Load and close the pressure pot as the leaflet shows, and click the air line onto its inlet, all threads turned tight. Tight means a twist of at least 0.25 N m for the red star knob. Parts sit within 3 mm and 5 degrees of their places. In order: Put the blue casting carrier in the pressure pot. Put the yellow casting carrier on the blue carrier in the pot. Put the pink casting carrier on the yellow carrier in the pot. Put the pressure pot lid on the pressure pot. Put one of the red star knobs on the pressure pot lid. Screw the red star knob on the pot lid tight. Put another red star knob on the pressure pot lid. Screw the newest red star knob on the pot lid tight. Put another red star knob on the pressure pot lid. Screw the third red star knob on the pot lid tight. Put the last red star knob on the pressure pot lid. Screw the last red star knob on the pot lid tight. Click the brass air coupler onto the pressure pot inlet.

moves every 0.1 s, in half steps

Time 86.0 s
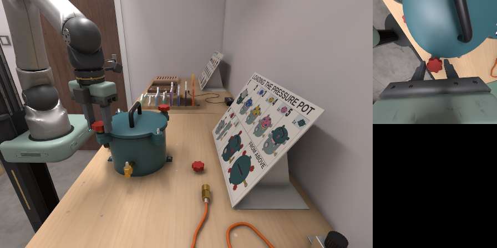C525 R441562370499600500596501473046e377466422

R500500500502386500500
R500500500502386500500
R500500502502386500500
R500500500500386500500e492500490
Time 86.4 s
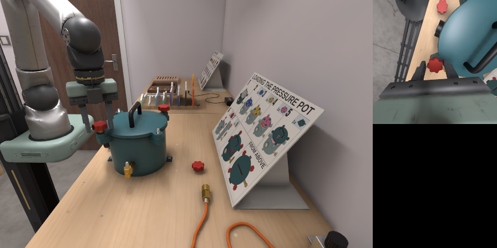C525 R441562370499600500588500548046e376466421

R500500500500386498500
R498500498502386498500
R502500500502384500500
R502500500500386500500
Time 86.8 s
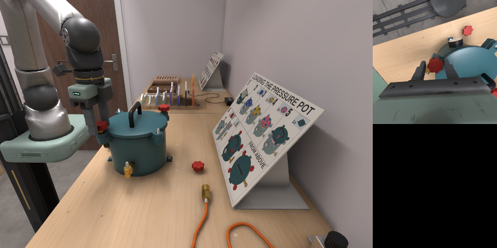C525 R441562370500600501519499598046e375466419

R500500500500386500500
R498500500500386500500
R500500500500386500500
R500500500502386500500
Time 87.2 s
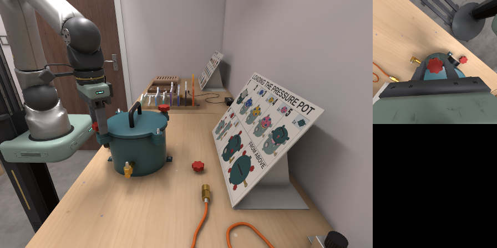C525 R441562370499600500428500569046e374466418

R500500500502386500500
R500500500500384498500
R500500500500390498500
R500500500500410500500
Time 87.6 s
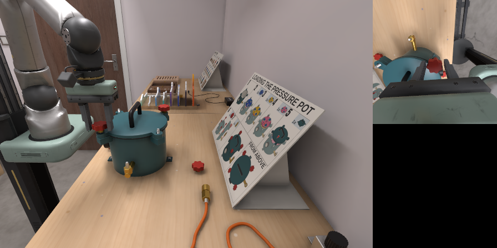C525 R441562370500600500401500489046e373466418

R500500500500436500500
R500500500500466500500
hold
hold
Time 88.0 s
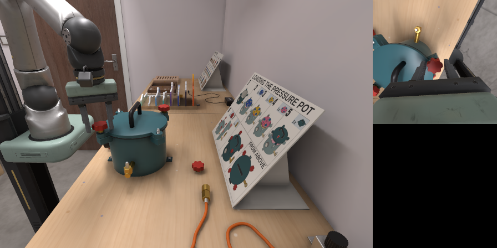C525 R441562370499600500409500459046e373467417

R500500500500500500500
hold
R500500500500504500485
R500500500500526500500
R500500500500550500500
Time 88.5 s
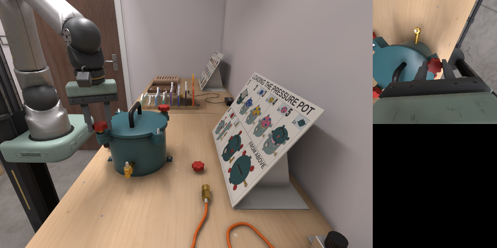C525 R441562370500600500406500467036e373467417

R498500500500580500500
R498500500500604500500
R500500500500614500500
R500500500500614500500
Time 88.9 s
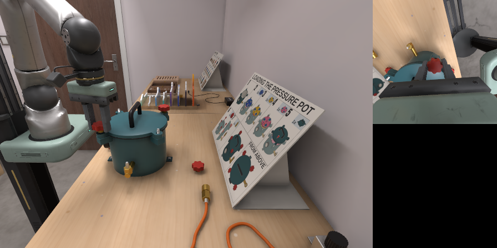C525 R441562370500600501408500539036e374466418

R500500500498614502500
R500500500498614502500
R500500500500614500500
R502500500500616500500e498500498
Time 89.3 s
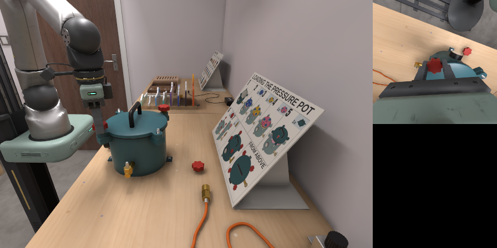C525 R441562370500600501471499596036e375466419

R502500500498616500500
R502498498498614500500
R502498498498614500500
R502498498498614500500
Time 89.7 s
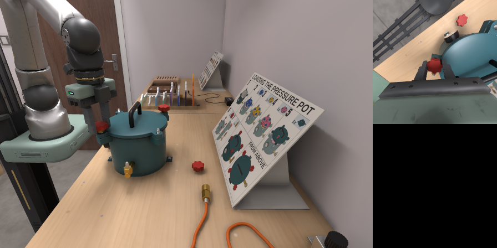C525 R441562371500600501557500582036e375466420

R502498498498614502500
R500498498498616502500
R500498496498616500500
R500498496498614500500
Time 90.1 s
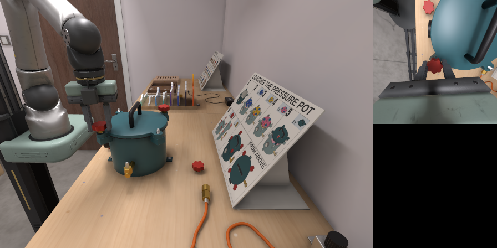C525 R441562371500600501600500508036e376466421

R500498496498614502500
R500498496500616502500
R498498496500614500500
R498498498498614502500
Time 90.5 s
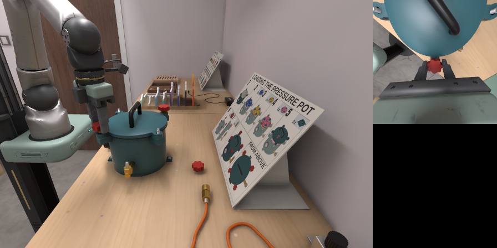C525 R441562371500600501569500428036e377466422

R498498498498616502500
R498498498498612500500
R498498498500590500500
R498498498500560502510
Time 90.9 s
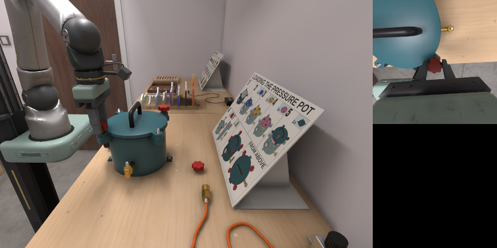C525 R441562370500600501496501400036e378466423

R498498498498510502500
R498498498500460500500
R500500500500420500500
R500500500500396500500
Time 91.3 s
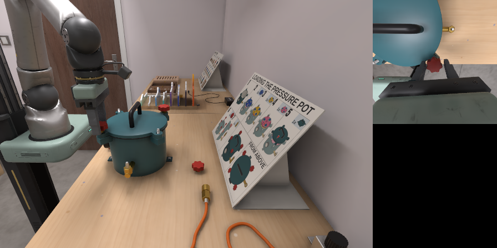C525 R441562370500600500508500400046e378466423

R500500502502388500500e492500490
R500500500502384500500
R500500498502386498500
R500500502502386498500
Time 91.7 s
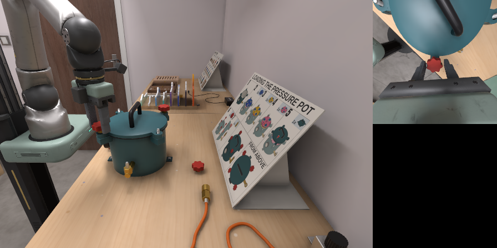C525 R441562370500600500587500451046e376466421

R500500502500384500500
R500500500500386500500
R500500500500386500500
R500500498500386500500
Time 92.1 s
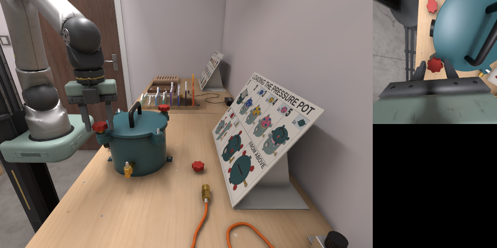C525 R441562370500600500593500537046e376466421

R500500500502384500500
R500500500502386500500
R500500500500386500500
R500500500500386500500
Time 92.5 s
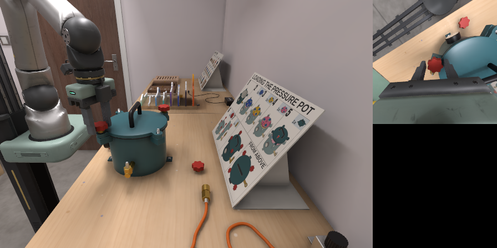C525 R441562370499600500529500596046e375466420

R500500500502386500500
R500500500502386500500
R500500500500386498500
R500500500500384498500
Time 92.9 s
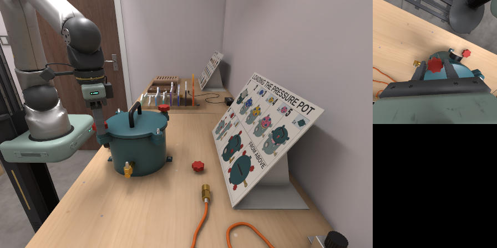C525 R441562370500600500445499583046e375466419

R500500500500384500500
R500500500500386500500e493500488
R500500500500386500500
R498500498502390500500
